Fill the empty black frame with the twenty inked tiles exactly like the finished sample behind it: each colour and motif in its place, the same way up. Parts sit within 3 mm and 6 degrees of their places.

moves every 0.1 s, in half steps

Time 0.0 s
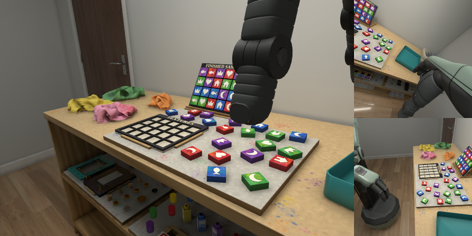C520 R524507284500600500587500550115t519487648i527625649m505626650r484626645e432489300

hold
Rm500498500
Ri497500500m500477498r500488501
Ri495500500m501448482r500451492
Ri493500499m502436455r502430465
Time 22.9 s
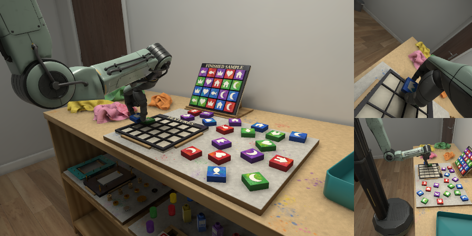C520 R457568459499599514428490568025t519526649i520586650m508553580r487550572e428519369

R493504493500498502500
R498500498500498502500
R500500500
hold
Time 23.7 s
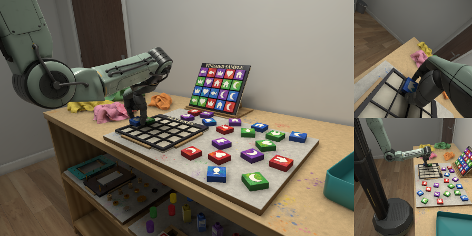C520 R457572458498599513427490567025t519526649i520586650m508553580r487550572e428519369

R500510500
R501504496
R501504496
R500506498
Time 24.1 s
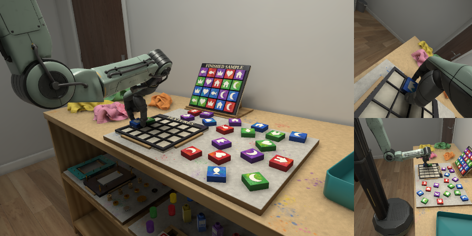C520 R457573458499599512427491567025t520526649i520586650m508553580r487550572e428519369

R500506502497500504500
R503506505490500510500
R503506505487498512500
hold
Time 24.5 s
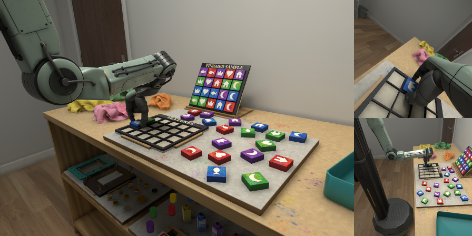C520 R457575458493600506427491567025t519526649i520586650m508553580r487550572e431518372

hold
hold
Rt500502500i501498500
Rt501500500i500500501
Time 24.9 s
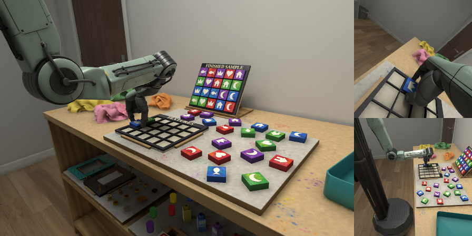C520 R457574458493600506427491567025t519526649i520587650m508553580r487550572e432518373

Rt500499500i500501500
hold
Rt500499500i500501499
Rt500499500i500502500
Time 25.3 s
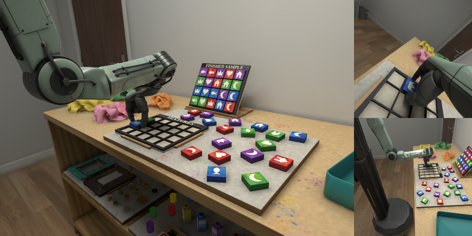C520 R457575458493600506427491567027t519524649i520588650m508553580r487550572e432518373

Rt500498500i500502500
Rt500498500
R502496500t500496500i500503500
R500486500i500502500m500500502r500499502
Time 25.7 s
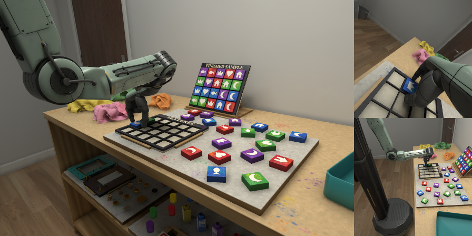C520 R458574458493600506427491567032t519521649i520591650m508553580r487550572e432518373

R502476500500502500500m500499505r500499505
R506470501m500499506r500499506
R527472510498506500500m500499506r500499505
R553482521498512498500m500500504
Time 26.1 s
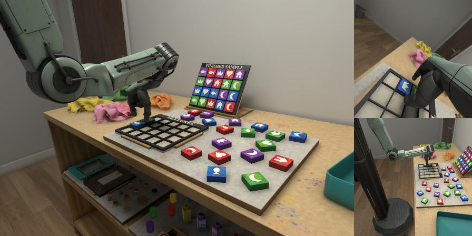C520 R462568460494600506429492570033t519520649i520592650m508552587r487548578e433518374

R579492533496516497500m500500503r500500502
R602498541496522497500r500500501
R615500546495526495500
R617500545495526495500
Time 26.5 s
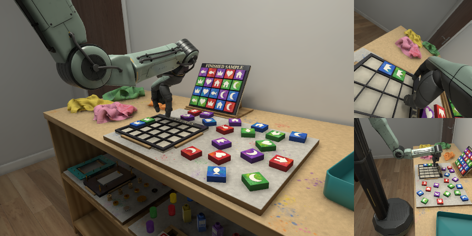C520 R484568469497600503442496581033t519520649i520592650m508552589r487548579e445513384

R611500543495524495500
R603506538495524495500
R579508531497518495500
R549506518499512496500
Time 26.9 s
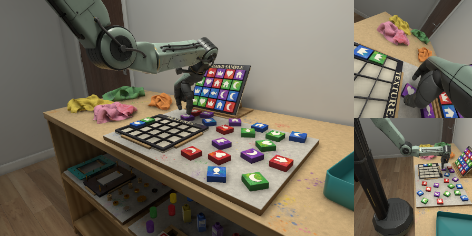C520 R504569477499600499455500589033t519520649i520592650m508552589r487548579e459504394

R525502509
hold
hold
hold
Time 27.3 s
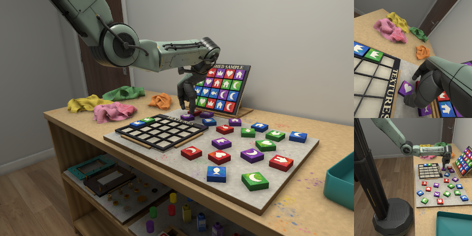C520 R506569477500600500456500590033t519520649i520592650m508552589r487548579e461503395

R500502502
hold
hold
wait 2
R498498500
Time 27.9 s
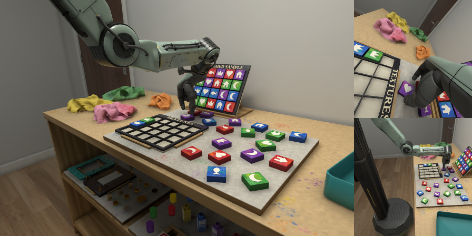C520 R506569478500600500456500590033t519520649i520592650m508552589r487548579e461503395

hold
hold
hold
R500514500500502500500
R500528500
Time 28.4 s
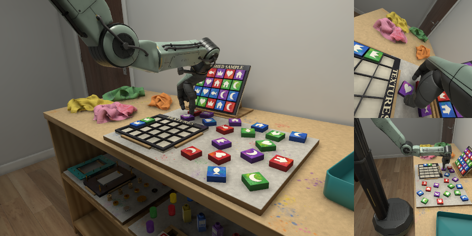C520 R506570478500600500457500590033t519520649i520592650m508552589r487548579e461503395

R500532500
R500526500t500502500i500499500
R500518500t500506500i500496500
R500508500
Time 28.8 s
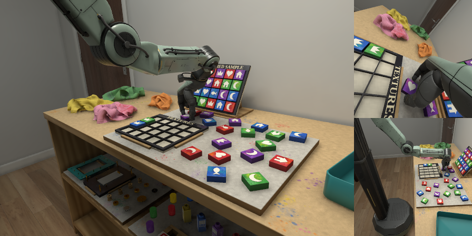C520 R506576478500600500457500590030t519522649i520590650m508552589r487548579e461502396

R500502500t500505500i500496500
Rt500500499i500499500
Rt500503499i500497500m500500499r500500499
R500498500t500504499i500496499m500500496r500500496
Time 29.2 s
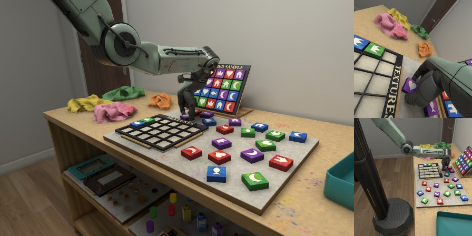C520 R506576478500600500457500590026t519525648i520588650m508552589r487548579e461502396

R500488500t500505500
R500476498i500496500m500500496r500500496
R496464497500504500500m500500496r500500497
R491458496500510500500i501495500m500500496r500501497
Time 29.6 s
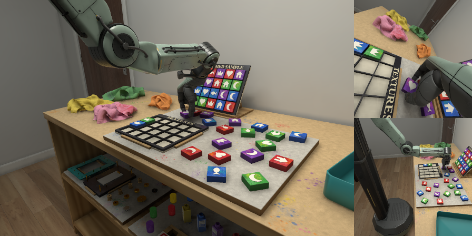C520 R506572477500600500458500591024t519526649i519587650m508552584r487548574e460503395

R478470489498522498500t501505499i501494499
R467486483497534495500
R456494477497544495500t500506499m500501499r500501499
R448498473496554497500
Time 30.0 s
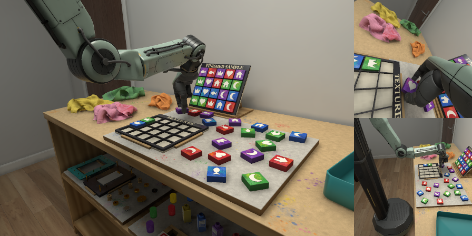C520 R499567474503600498481502598024t520526649i520586650m508552581r487550572e447512386

R445502470495558497500
R446502473495558495500
R450500475495556497500
R450502475495554497500
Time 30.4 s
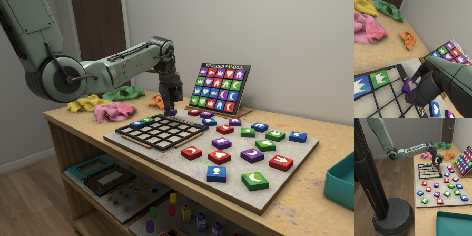C520 R488567467503600493525506597024t519526649i520586650m508553580r487550572e431518373

R450504475492552498500
R450506473492552498500
R456504477494550499500
R469506483496536499500
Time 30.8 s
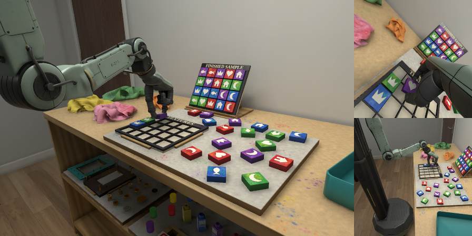C520 R477568461501599488561509579024t519526649i520586650m508553580r487550572e423520366

R482506490498522502500
R491504494498510502500
R498500500
hold
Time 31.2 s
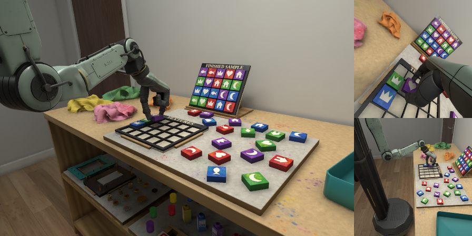C520 R475568460499599487569510572024t519526649i520586650m508553580r487550572e422520365

hold
R498510500500500500500
R496520497
R498520498502502498500
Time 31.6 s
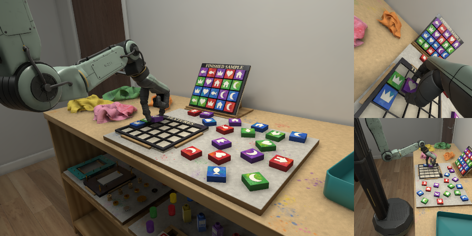C520 R474570460499599487569510572024t519526649i520586650m508553580r487550572e422520365

R500512500
R500506502
R500504502
R500504502
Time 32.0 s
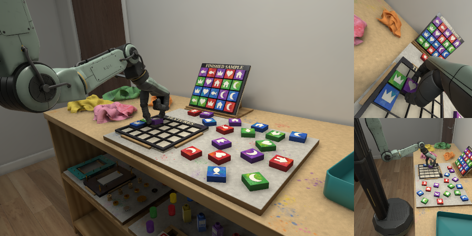C520 R474572460500599488569509571024t519526649i520586650m508553580r487550572e421520364

R500506500502500500500
R501510494515500499500
R500512490527500499500
R498506491521500498500
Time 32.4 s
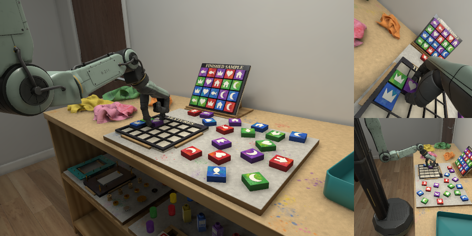C520 R474574460500600498569502572024t519526649i520586650m508553580r487550572e419520359

hold
R500502500
hold
hold
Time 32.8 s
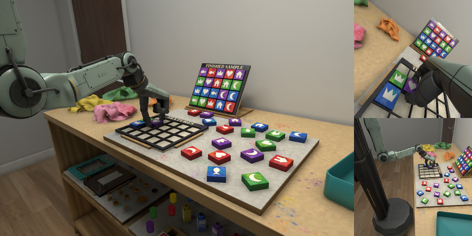C520 R474575459501600501569499572024t519526649i520586650m508553580r487550572e418520357

hold
hold
hold
Rt502506499r500500499
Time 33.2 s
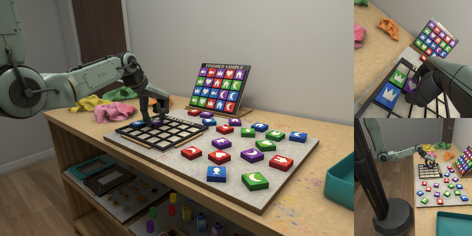C520 R474575459501600501569499572024t519526649i520586650m508553580r487550572e418520357

hold
R500500498
hold
Rt500503500i500497500
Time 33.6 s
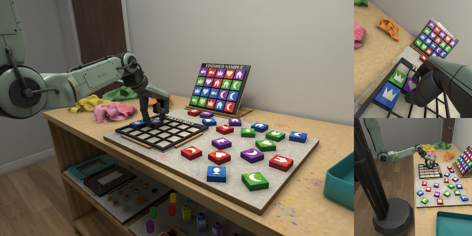C520 R474575459501600501569499572024t520527649i520587650m508553580r487550571e418520357

Rt499500500i500499500
Rt500499500i500501500
Rt500499500
Rt500499500i500501500
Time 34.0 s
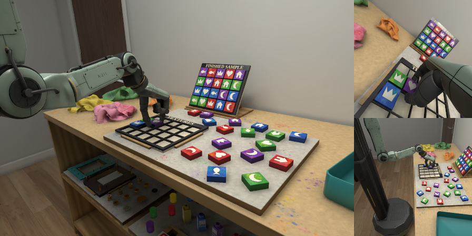C520 R474575459501600501569499572026t520525649i520588650m508553580r487550571e418520357

Rt500499500i500501500
Rt500498500i500502500
hold
Rt500498500m500500502r500499502
